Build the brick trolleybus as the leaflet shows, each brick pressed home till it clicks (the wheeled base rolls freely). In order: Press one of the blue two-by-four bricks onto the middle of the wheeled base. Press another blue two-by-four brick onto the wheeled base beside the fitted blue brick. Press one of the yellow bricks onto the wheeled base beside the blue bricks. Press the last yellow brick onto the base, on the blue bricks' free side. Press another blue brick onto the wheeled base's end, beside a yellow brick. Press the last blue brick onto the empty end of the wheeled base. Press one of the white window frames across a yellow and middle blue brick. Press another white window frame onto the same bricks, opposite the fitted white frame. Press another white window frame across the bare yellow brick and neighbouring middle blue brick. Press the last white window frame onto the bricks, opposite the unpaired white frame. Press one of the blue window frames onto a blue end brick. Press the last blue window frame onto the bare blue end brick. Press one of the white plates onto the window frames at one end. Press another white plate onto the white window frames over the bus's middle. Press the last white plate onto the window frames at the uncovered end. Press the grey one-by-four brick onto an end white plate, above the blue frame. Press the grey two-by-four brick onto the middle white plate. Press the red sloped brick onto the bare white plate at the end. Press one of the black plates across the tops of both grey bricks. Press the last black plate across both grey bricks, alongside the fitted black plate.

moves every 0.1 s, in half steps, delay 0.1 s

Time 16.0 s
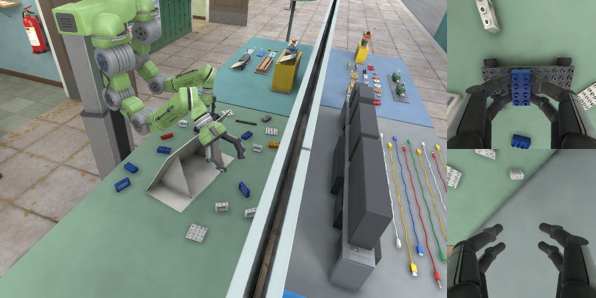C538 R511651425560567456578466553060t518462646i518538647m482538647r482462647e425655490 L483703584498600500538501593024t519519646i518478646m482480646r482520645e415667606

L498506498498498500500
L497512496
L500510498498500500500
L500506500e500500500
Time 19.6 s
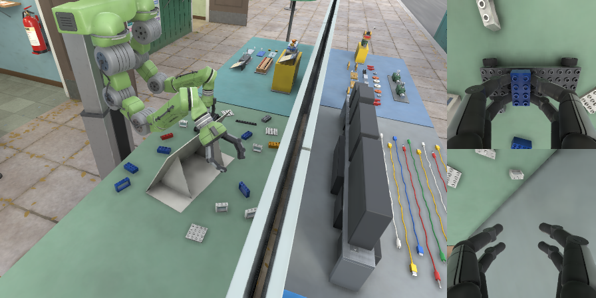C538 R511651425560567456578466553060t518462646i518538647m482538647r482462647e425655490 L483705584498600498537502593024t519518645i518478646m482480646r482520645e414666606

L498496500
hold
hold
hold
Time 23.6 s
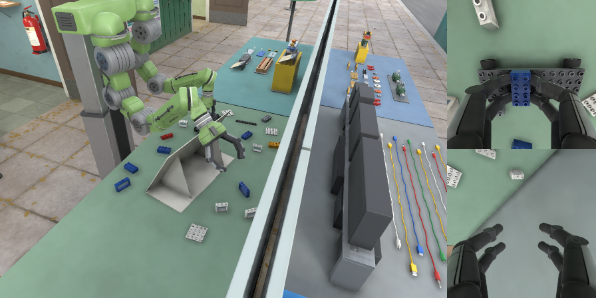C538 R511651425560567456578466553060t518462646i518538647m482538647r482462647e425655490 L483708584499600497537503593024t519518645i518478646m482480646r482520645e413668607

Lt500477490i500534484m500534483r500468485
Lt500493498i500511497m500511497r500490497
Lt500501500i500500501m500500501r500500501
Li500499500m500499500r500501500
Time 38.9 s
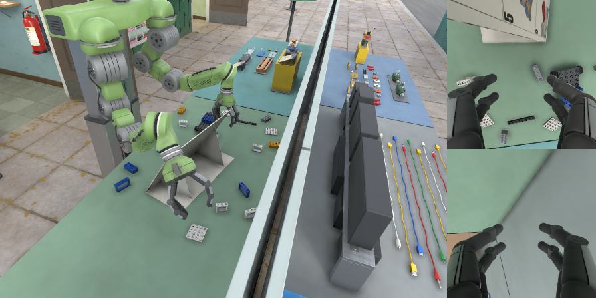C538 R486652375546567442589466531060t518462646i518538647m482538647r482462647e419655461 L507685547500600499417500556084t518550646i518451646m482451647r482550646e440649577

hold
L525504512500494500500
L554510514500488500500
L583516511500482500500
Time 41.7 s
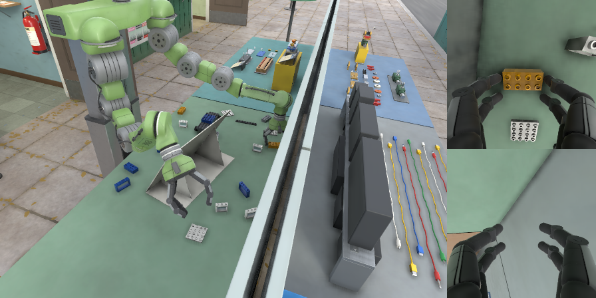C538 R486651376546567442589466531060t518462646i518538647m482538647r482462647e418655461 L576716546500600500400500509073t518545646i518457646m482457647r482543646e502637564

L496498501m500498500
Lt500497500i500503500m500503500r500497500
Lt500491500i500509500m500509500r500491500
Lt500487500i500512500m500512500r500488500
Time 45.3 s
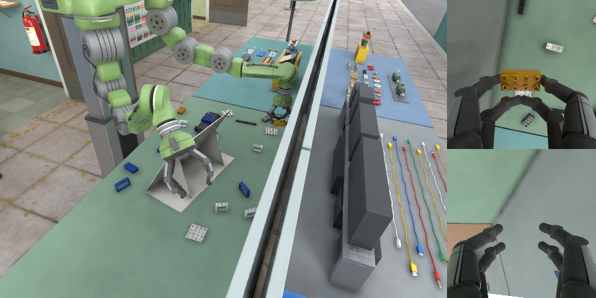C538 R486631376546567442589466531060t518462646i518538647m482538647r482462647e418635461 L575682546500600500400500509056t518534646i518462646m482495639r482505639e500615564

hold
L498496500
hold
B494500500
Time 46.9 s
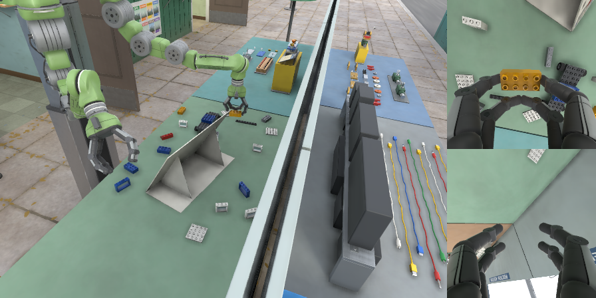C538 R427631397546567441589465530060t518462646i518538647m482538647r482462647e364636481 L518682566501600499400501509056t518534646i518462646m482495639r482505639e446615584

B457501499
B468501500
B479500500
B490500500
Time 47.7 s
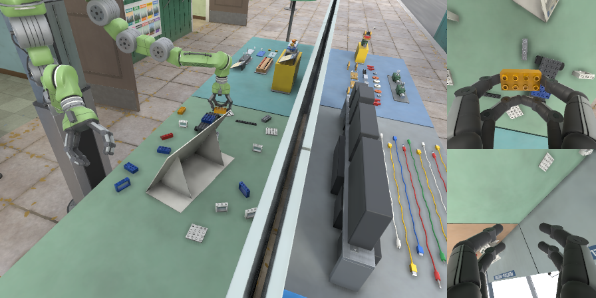C538 R411632403546567441589466530060t518462646i518538647m482538647r482462647e344635489 L502683572500600500400500510056t518534646i518462646m482495639r482505639e426615591

hold
hold
hold
hold
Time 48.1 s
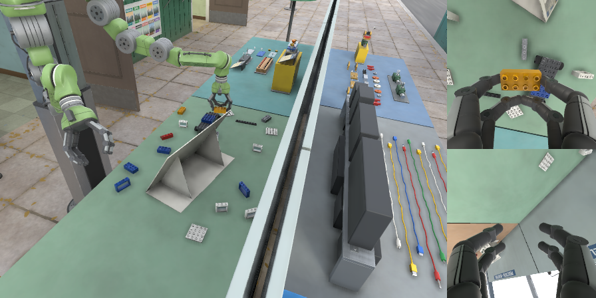C538 R410631403546567441589465530060t518462646i518538647m482538647r482462647e343636489 L501682573501600499400501510056t518534646i518462646m482495639r482505639e425615592

hold
L491512526500506500500
L478522557500512500500
L465534584500518500500
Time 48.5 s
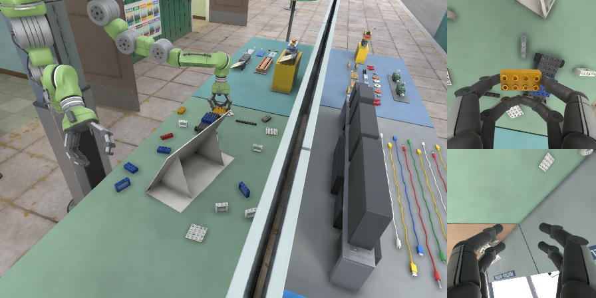C538 R411632403546567442589466530060t518462646i518538647m482538647r482462647e344635489 L500684576500600500401500512056t518534646i518462646m482495639r482505639e425616593

L462540599500522500500
L460552603500522500500
L467556594500520500500
L476550566500516502500
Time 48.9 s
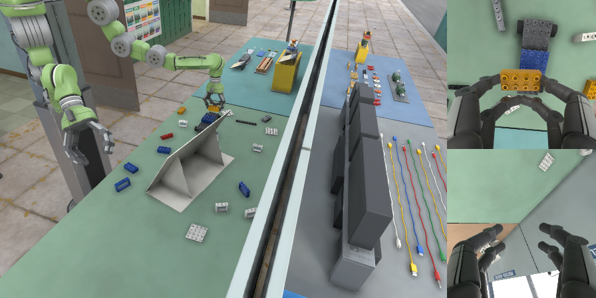C538 R410631403546567441589466530060t518462646i518538647m482538647r482462647e344635489 L492695599500600499404501529056t518534646i518462646m482495639r482505639e414630605

L487538537
L493522516500504500500
L496506503
hold
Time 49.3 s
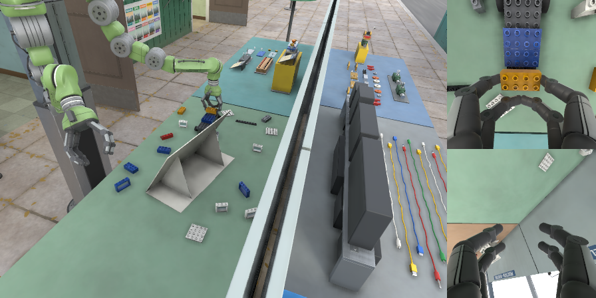C538 R411631403546567441589466530060t518462646i518538647m482538647r482462647e344635489 L490701604500600499406500534056t518534646i518462646m482495639r482505639e413632607

hold
hold
hold
hold
hold
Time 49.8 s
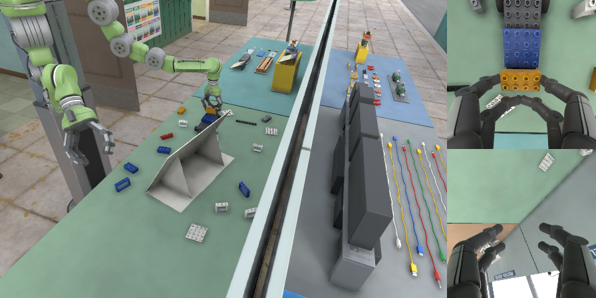C538 R410631403546567441589466530060t518462646i518538647m482538647r482462647e344635489 L490701604500600499406500534056t518534646i518462646m482495639r482505639e413632607

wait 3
L496502501502498500500
L496510503
L496516503502500500500
L496518501
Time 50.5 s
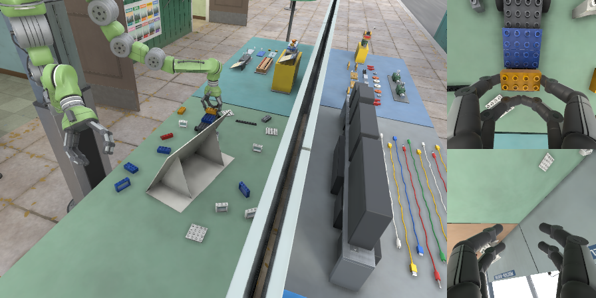C538 R410631403546567441589466530060t518462646i518538647m482538647r482462647e344635489 L490702604500600500406500533056t518534646i518462646m482495639r482505639e413633607

L498514498
L498510498
L498508498
L496508499
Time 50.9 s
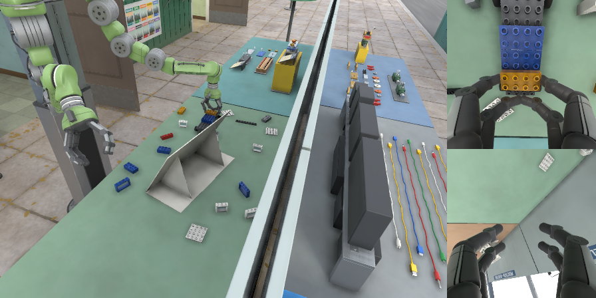C538 R410631403546567441589466530060t518462646i518538647m482538647r482462647e344635489 L490706604500600500406500533056t518534646i518462646m482495639r482505639e413633606

L496506501
L496506499
hold
L496502501
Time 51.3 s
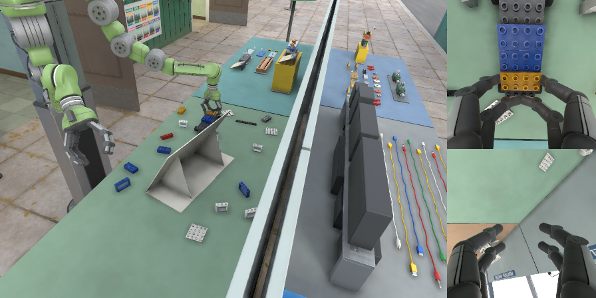C538 R410631403546567441589466530060t518462646i518538647m482538647r482462647e344635489 L489707604500600500406500533056t518534646i518462646m482495639r482505639e413634606

L498502500
L500502500
L500506500
L498514500
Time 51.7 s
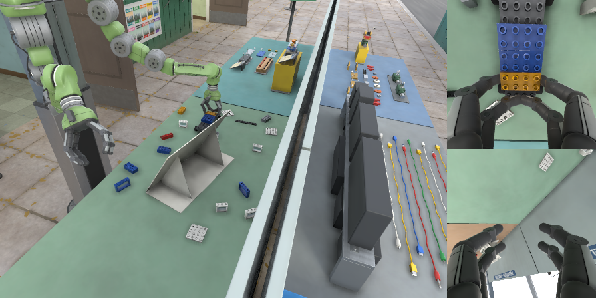C538 R410631403546567441589466530060t518462646i518538647m482538647r482462647e344635489 L489708603500600500406500533056t518534646i518462646m482495639r482505639e413634606

L498520500
L498526500
L498530500
L498528502
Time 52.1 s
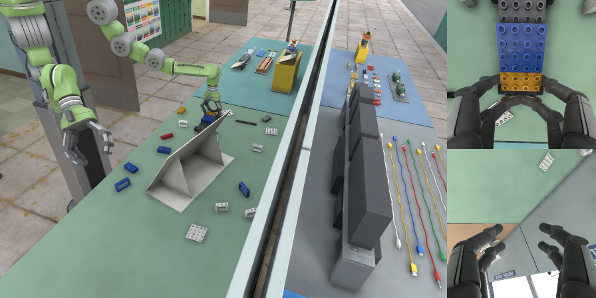C538 R410631403546567441589465530060t518462646i518538647m482538647r482462647e344635489 L489709603500600500406500533056t518535646i518462646m482495639r482505639e414634606

hold
hold
L496514501
L496502501
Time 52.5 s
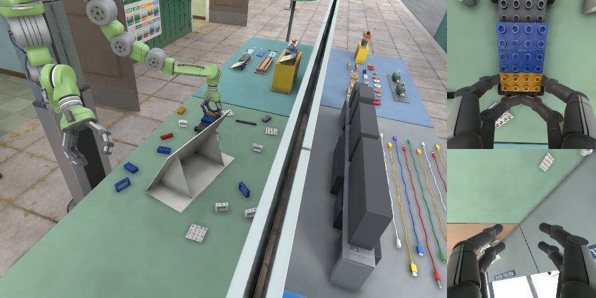C538 R409631403546567441589465530060t518462646i518538647m482538647r482462647e344635489 L490709603500600499406501534056t518535646i518463646m482495639r482505639e414633606

L498502500
L498502500
hold
hold
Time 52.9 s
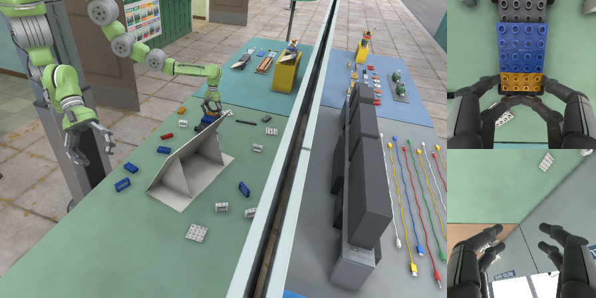C538 R411631403546567441589466530060t518462646i518538647m482538647r482462647e344635489 L490709603500600500406500533056t518535646i518463646m482495639r482505639e413634606

L498502500
hold
hold
Lt500471491i500541487m500515492r500485492
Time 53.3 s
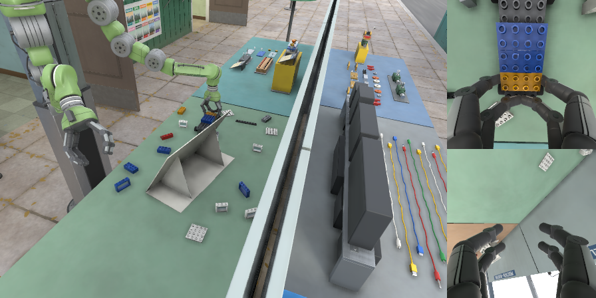C538 R410631403546567441589466530060t518462646i518538647m482538647r482462647e344635489 L490709603500600500406500533056t518535646i518463646m482495639r482505639e413634606

Lt500491499i500513499m500505498r500495498
Lt500501500i500500501m500499500r500501500
Lt500501500i500499500r500501500
Lt500501500i500499500m500499500r500501500
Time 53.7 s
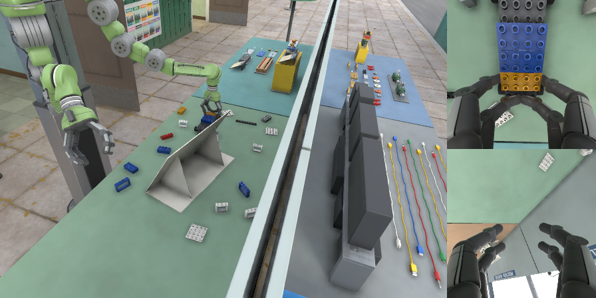C538 R410631403546567441589466530060t518462646i518538647m482538647r482462647e344635489 L490709603500600500406500533059t518536646i518461646m482494640r482506640e413634606

Lt500502500i500499500m500498500r500502500
Lt500506500i500495500m500490502r500510502
Lt500513500i500488500m500475505r500526505
Lt500511500m500468506r500532506
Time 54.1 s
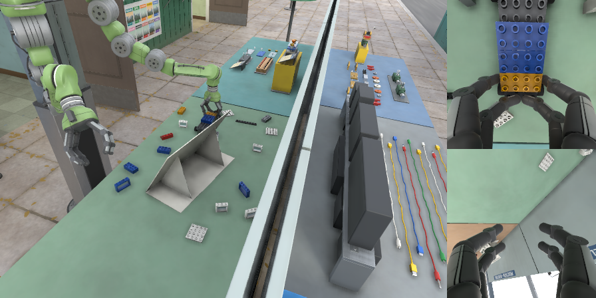C538 R410631403546567441589466530060t518462646i518538647m482538647r482462647e344635489 L490709603500600500406500533065t518540646i518458647m482490640r482510640e413634606

Lt500505500i500494500m500472504r500526504
Lt500498500i500501500m500477503r500522503
Lt500496500i500503500m500489501r500510501
L498492502i500504500m500497500r500503500
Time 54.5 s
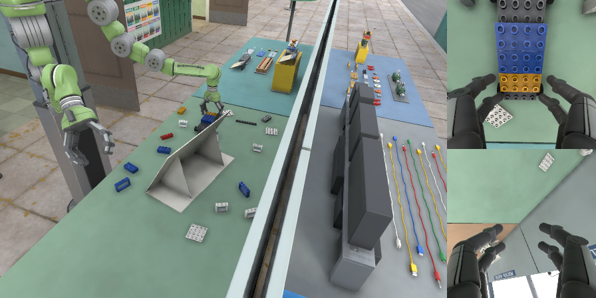C538 R410631403546567441589466530060t518462646i518538647m482538647r482462647e344635489 L489709603500600500406500533084t518549646i518449647m482457646r482542646e413634606

L498468502i500504500
L493442503500504498500
L475434509500522500500
L454442517500540502500t500504500i500497500m500496500r500504500
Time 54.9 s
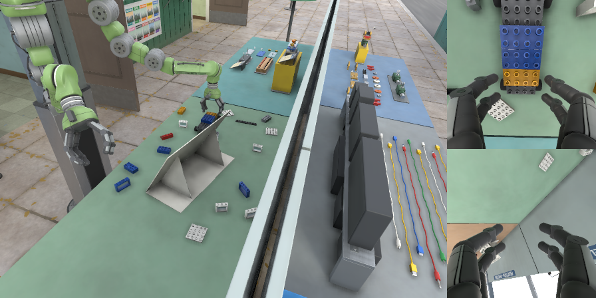C538 R411631403546567441589466530060t518462646i518538647m482538647r482462647e344635489 L489703604501600500406501534076t518546646i518453647m482454647r482545646e412633606

L439464524500556502500i500496500r500505500e449526510
L432488529500566502500e443536511
L429502532500572502500m500498500e439534511
L429506532500572502500e439530509
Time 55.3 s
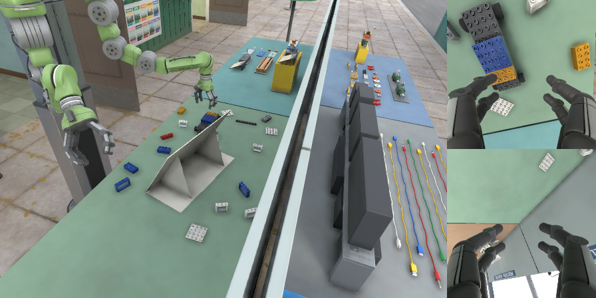C538 R410631403546567441589466530060t518462646i518538647m482538647r482462647e344636488 L478695608501600500426500567083t518549646i518451647m482451647r482549647e400639608

L427508532500572502500e438528508
Re502498500 L429506532500570502500e440528507
L428506530500570502500
L430508529500568502500
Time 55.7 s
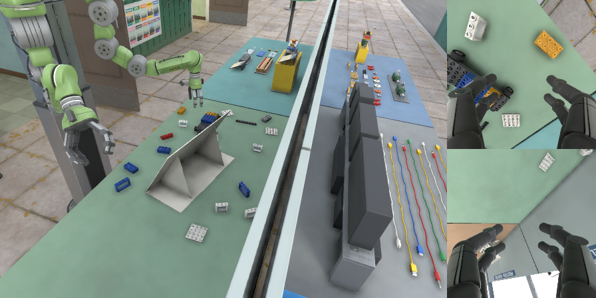C538 R410631403546567441589466530060t518462646i518538647m482538647r482462647e344636489 L463696615501600500471500596083t518550646i518450647m482450647r482550646e386645610

L436514528500562502500
L445520523500554502500
L461528518500538502500
L478528510500522502500
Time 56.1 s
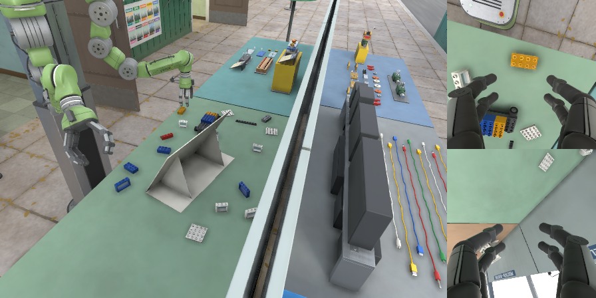C538 R410631403546567441589466530060t518462646i518538647m482538647r482462647e344636489 L449699620500600500517500599083t518550646i518450647m482450647r482550646e374650610

L491518504500510500500
hold
L498500502
hold
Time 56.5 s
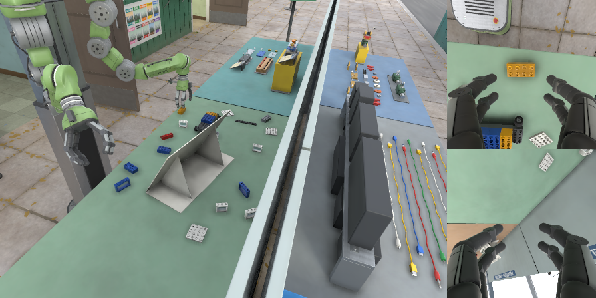C538 R410631403546567441589466530060t518462646i518538647m482538647r482462647e344636489 L446703622500600500527500596083t518550646i518450647m482450647r482550646e371652610

L498504500t500496500i500503500m500503500r500496500
L498524500500498500500t500495500i500506500m500506500r500493500
L498544500t500486500i500519499m500520499r500480499
L496554499500498500500t500499500i500504500m500504500r500496500
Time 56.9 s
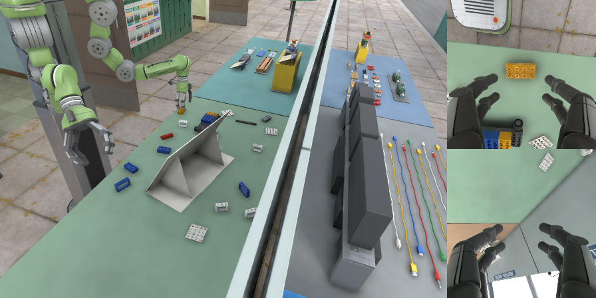C538 R410631403546567441589466530060t518462646i518538647m482538647r482462647e344636489 L446706622500600500526500596075t518545646i518454647m482454647r482545646e371652610

L496552499500498500500t500503500i500496500m500496500r500505500
L498536500i500492500
L498518500500498500500
Lr500502500
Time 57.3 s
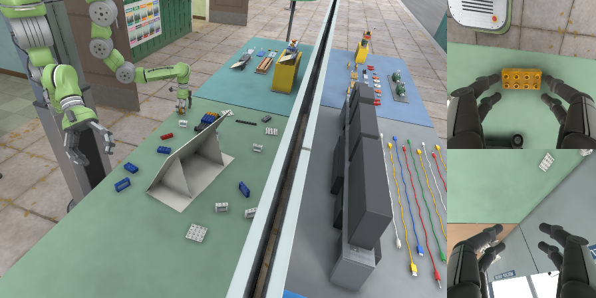C538 R410631403546567441589466530060t518462646i518538647m482538647r482462647e344636489 L446716621499600500525500597074t518545647i518455647m482455647r482545646e370655610

hold
L498500500t500499500i500501500m500501500r500499500
Lt500494500i500506500m500506500r500494500
Lt500488500i500512500m500512500r500488500
Lt500488500i500512500m500512500r500488500
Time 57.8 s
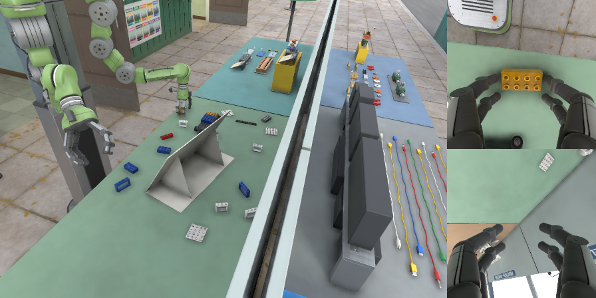C538 R410631403546567441589466530060t518462646i518538647m482538647r482462647e344636489 L446716621499600500525500597068t518542647i518458646m482457647r482543646e370655610

Lt500488500i500512500m500512500r500488500
Lt500501500i500499500m500512500r500488500
Lt500499500i500503500m500501500r500499500
Lt500484496i500524494m500518494r500482494
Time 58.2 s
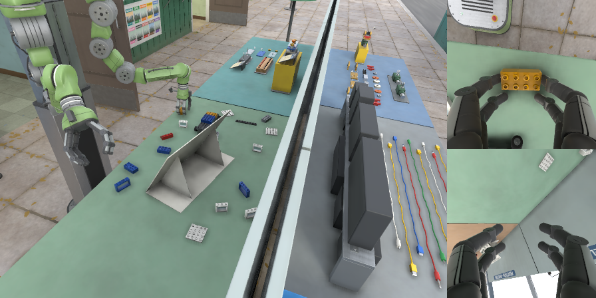C538 R410631403546567441589466530060t518462646i518538647m482538647r482462647e344636489 L446716621499600500525500597060t518537647i518461647m482470647r482530647e370655610

Lt500469490i500543485m500534485r500466485
Lt500462485i500552477m500541478r500459478
Lt500463486i500551478m500526486r500474486
L498494502t500460485i500555475m500520490r500480490
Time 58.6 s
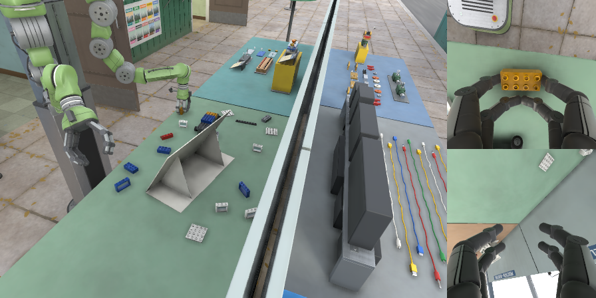C538 R410631403546567441589466530060t518462646i518538647m482538647r482462647e344636489 L446716621499600500525500597057t518535646i518462646m482495638r482505637e370655610

L498486502
L498470500m500520489r500480489
L498450500
L498440500
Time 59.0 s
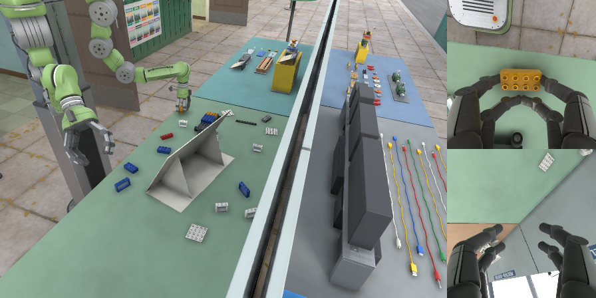C538 R410631403546567441589466530060t518462646i518538647m482538647r482462647e344636489 L446713621500600500525500597056t518534646i518462646m482495639r482505639e370654610

L500444500
L500462500
L500482502
L498496502
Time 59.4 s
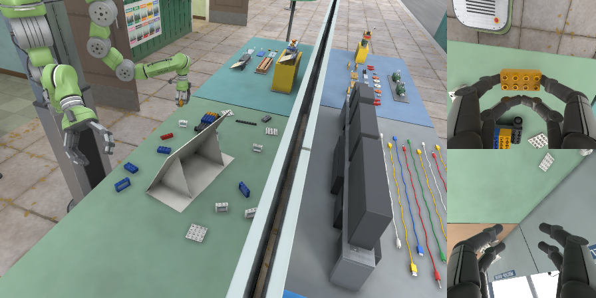C538 R410631403546567441589466530060t518462646i518538647m482538647r482462647e344636489 L446702621500600500525500597056t518534646i518462646m482495639r482505639e371651610

hold
hold
hold
L512498479500520500500
L527494458500542500500
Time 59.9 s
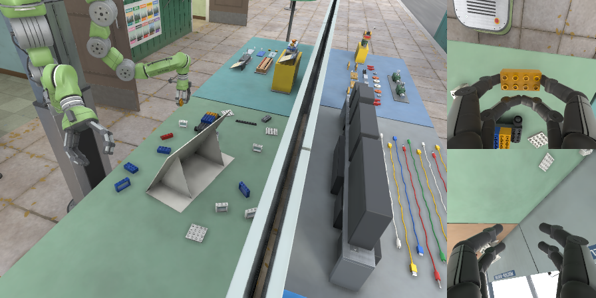C538 R410631403546567441589466530060t518462646i518538647m482538647r482462647e344636489 L446702621499600500527500596056t518534646i518462646m482495639r482505639e372651610

L541490439500560500500
L549490426500570500500
L552490421500576500500
L552490421500576498500
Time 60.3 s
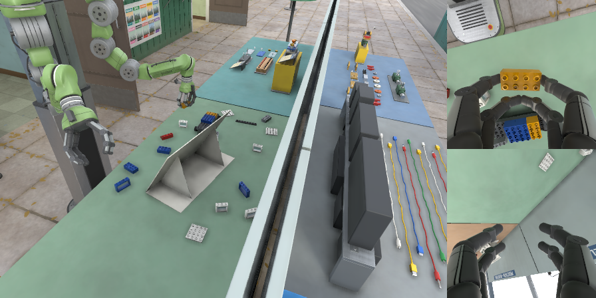C538 R410631403546567441589466530060t518462646i518538647m482538647r482462647e344636489 L456700607499600501567500574056t518534646i518462646m482495639r482505639e382650607

L552488421500578498500
L552488421498578500500
L552488421498576500500
L552488421500576498500
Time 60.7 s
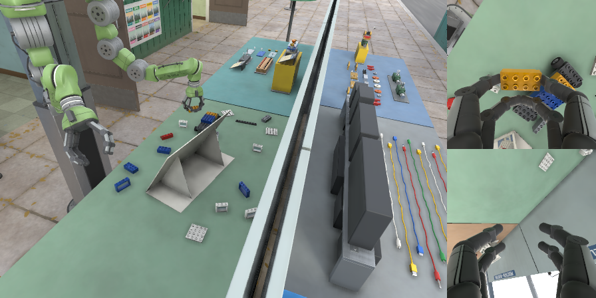C538 R410631403546567441589466530060t518462646i518538647m482538647r482462647e344636489 L466698592499600501595500532056t518534646i518462646m482495639r482505639e391647603

L548494428500570498500
L541504437500562500500
L528516456498544500500
L516522475498526498500
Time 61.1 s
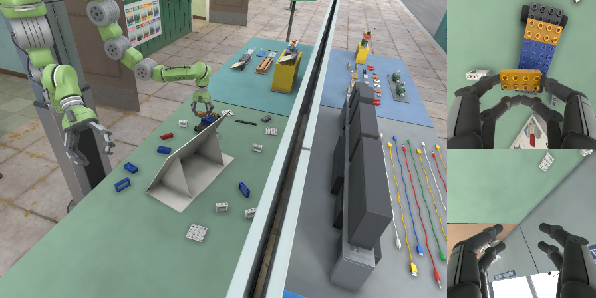C538 R410631403546567441589466530060t518462646i518538647m482538647r482462647e344636489 L478698574499600502597501475056t518534646i518462646m482495639r482505639e405642594

L506516491500512498500
L500506500500504498500
hold
hold
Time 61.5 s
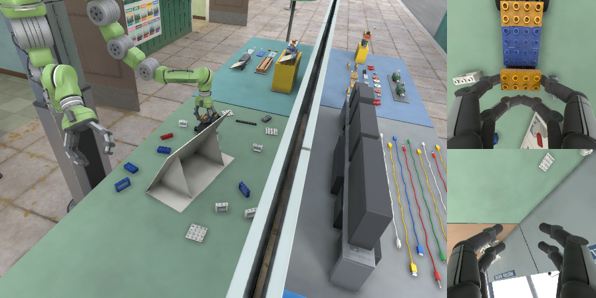C538 R410631403546567441589466530060t518462646i518538647m482538647r482462647e344636489 L480701572500600502594501467056t518534646i518462646m482495639r482505639e406642593

hold
hold
hold
L499512504498500500500
L499526504
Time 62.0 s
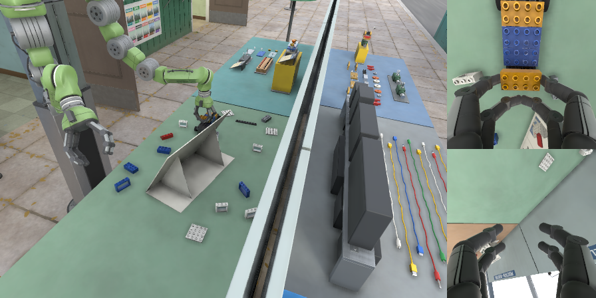C538 R410631403546567441589466530060t518462646i518538647m482538647r482462647e344636489 L480701572500600501595500467056t518534646i518462646m482495639r482505639e405642594

L499524504
L499514504
L499508504
L498506502
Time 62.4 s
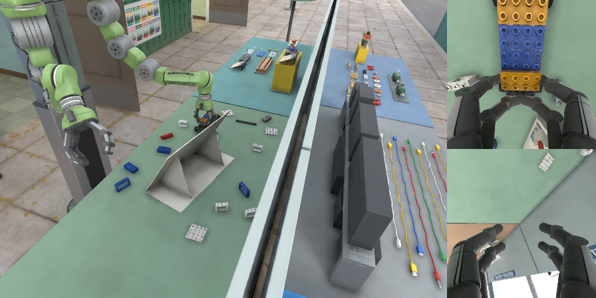C538 R410631403546567441589466530060t518462646i518538647m482538647r482462647e344636489 L480706573500600501594500467056t518534646i518462646m482495639r482505639e406643594

L498506502
L498506502
L497502505
L495500505
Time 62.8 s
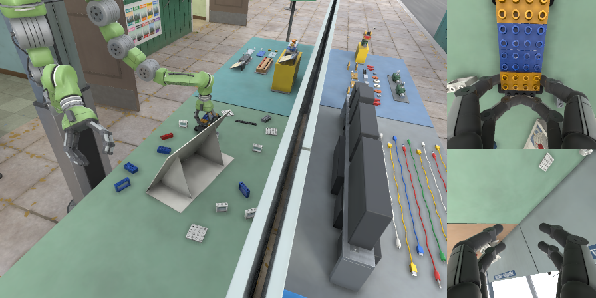C538 R410631403546567441589466530060t518462646i518538647m482538647r482462647e344636489 L480708573500600501595500467056t518534646i518462646m482495639r482505639e406643594

L498502502
L502504500
L500508500
L498514500
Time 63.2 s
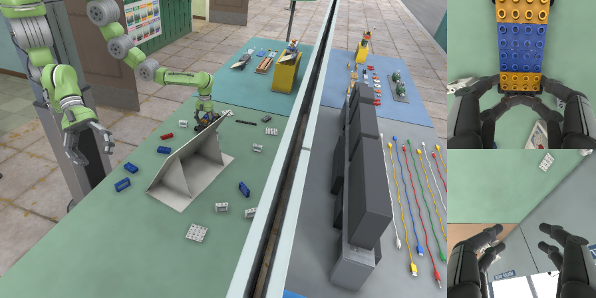C538 R410631403546567441589466530060t518462646i518538647m482538647r482462647e344636489 L480708573500600501594500467056t518534646i518462646m482495639r482505639e406643594

L498522500
L498528502498500500500
L498530502
L496530503
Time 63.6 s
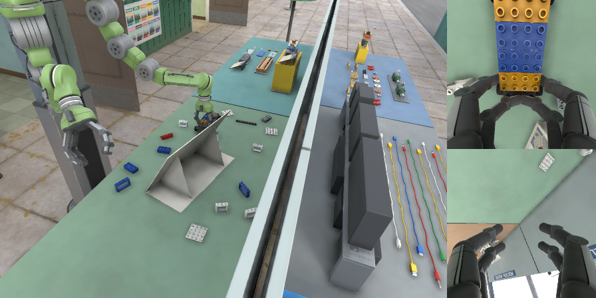C538 R410631403546567441589465530060t518462646i518538647m482538647r482462647e344636489 L480709573501600501595499467056t518533646i518461646m482495639r482505639e406643594

L496530501
L496526501
L494514503
L494500503
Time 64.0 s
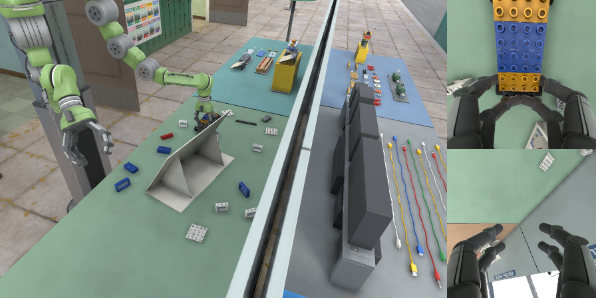C538 R410631403546567441589465530060t518462646i518538647m482538647r482462647e344636489 L480709573501600502595499467056t518532646i518460646m482495639r482505639e406643594

L497500505
hold
hold
hold
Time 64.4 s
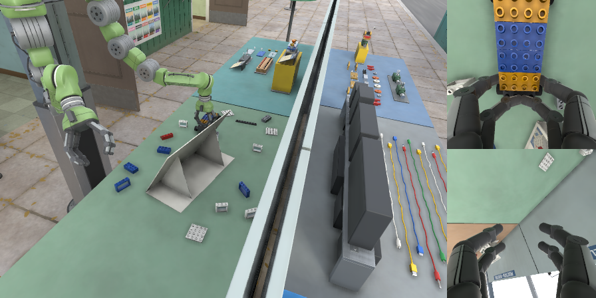C538 R411631403546567441589466530060t518462646i518538647m482538647r482462647e344636489 L480709573500600501594500467056t518533646i518460646m482495639r482505639e405643594

hold
hold
hold
Lt500472492i500542487m500515492r500485492
Lt500492499i500513499m500505498r500495498
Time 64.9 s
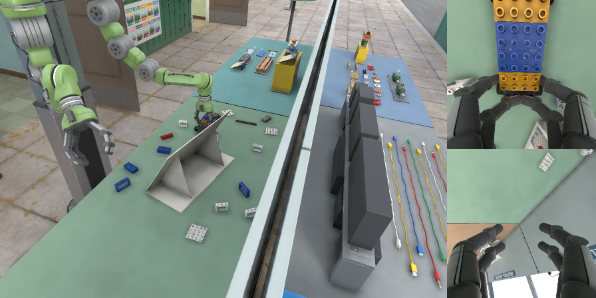C538 R410631403546567441589466530060t518462646i518538647m482538647r482462647e344636489 L480709573500600500594500467056t518533646i518461646m482495639r482505639e405643594

Lt500501500i500500501m500499500r500501500
Lt500501500i500499500
Lt500501500i500499500m500499500r500501500
Lt500501500i500498500m500498500r500502500
